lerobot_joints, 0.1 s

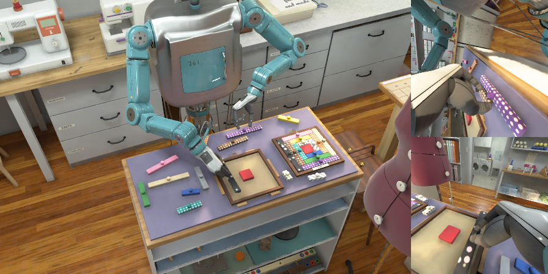R joints 33 16 -29 92 34 -61 40, 554 -66 86, -1 56 -83, 100 1 -1, 4, tips 15 32 125, 16 58 126, 7 45 65. L joints 7 48 -42 136 38 -51 -49, 318 109 54, 54 -6 -84, 11 99 0, 23, tips 15 -21 125, 15 -73 125, 6 -44 75. Torso joints 370. Base. Camera 1480 -440 1293, -67 21 -71, 34 94 -3
{"right_j1.pos": 32.8, "right_j2.pos": 16.2, "right_j3.pos": -28.6, "right_j4.pos": 92.2, "right_j5.pos": 34.3, "right_j6.pos": -61.3, "right_j7.pos": 40.2, "right_grip.pos": 4, "right_thumb_x.pos": 15.1, "right_thumb_y.pos": 32.2, "right_thumb_z.pos": 124.7, "right_index_x.pos": 15.8, "right_index_y.pos": 57.6, "right_index_z.pos": 126.2, "right_middle_x.pos": 6.7, "right_middle_y.pos": 44.5, "right_middle_z.pos": 64.9, "left_j1.pos": 6.8, "left_j2.pos": 48.3, "left_j3.pos": -41.5, "left_j4.pos": 136.3, "left_j5.pos": 38.1, "left_j6.pos": -51.3, "left_j7.pos": -49.3, "left_grip.pos": 24, "left_thumb_x.pos": 15.1, "left_thumb_y.pos": -20.6, "left_thumb_z.pos": 124.5, "left_index_x.pos": 15.2, "left_index_y.pos": -72.6, "left_index_z.pos": 125.3, "left_middle_x.pos": 6.2, "left_middle_y.pos": -43.8, "left_middle_z.pos": 74.6, "t1.pos": 369.7, "forward.pos": 0.0, "left.pos": 0.0, "turn_left.pos": 0.0}

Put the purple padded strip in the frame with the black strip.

{"right_j1.pos": 31.7, "right_j2.pos": 16.0, "right_j3.pos": -28.7, "right_j4.pos": 90.2, "right_j5.pos": 34.2, "right_j6.pos": -58.4, "right_j7.pos": 38.9, "right_grip.pos": 0, "right_thumb_x.pos": 15.8, "right_thumb_y.pos": 40.4, "right_thumb_z.pos": 122.5, "right_index_x.pos": 17.1, "right_index_y.pos": 49.5, "right_index_z.pos": 123.8, "right_middle_x.pos": 6.7, "right_middle_y.pos": 44.5, "right_middle_z.pos": 64.7, "left_j1.pos": 6.8, "left_j2.pos": 48.3, "left_j3.pos": -41.5, "left_j4.pos": 136.3, "left_j5.pos": 38.1, "left_j6.pos": -51.3, "left_j7.pos": -49.3, "left_grip.pos": 24, "left_thumb_x.pos": 15.3, "left_thumb_y.pos": -20.2, "left_thumb_z.pos": 124.4, "left_index_x.pos": 15.4, "left_index_y.pos": -72.2, "left_index_z.pos": 125.2, "left_middle_x.pos": 6.1, "left_middle_y.pos": -43.3, "left_middle_z.pos": 74.5, "t1.pos": 369.7, "forward.pos": -0.1, "left.pos": 0.3, "turn_left.pos": 0.0}
